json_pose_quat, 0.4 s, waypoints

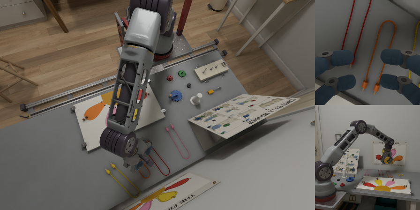R 888 -376 134, 26 15 -95, 53 -85 1, 31, tips 18 -24 130, 18 24 130, -18 24 130, -18 -24 130. Base. Camera 891 -365 790, -27 22 -94, 42 90 9
{"arm": {"position": [0.888, -0.376, 0.134], "rotation": [0.036, -0.949, -0.276, -0.147], "gripper": 0.031, "thumb": [0.018, -0.024, 0.130], "index": [0.018, 0.024, 0.130], "middle": [-0.018, 0.024, 0.130], "ring": [-0.018, -0.024, 0.130]}, "base": [0.000, 0.000, 0.000]}

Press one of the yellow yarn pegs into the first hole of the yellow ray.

{"arm": {"position": [0.920, -0.518, 0.053], "rotation": [0.014, -0.986, -0.104, -0.132], "index": [0.018, 0.023, 0.131], "middle": [-0.018, 0.023, 0.131], "ring": [-0.018, -0.023, 0.131]}}
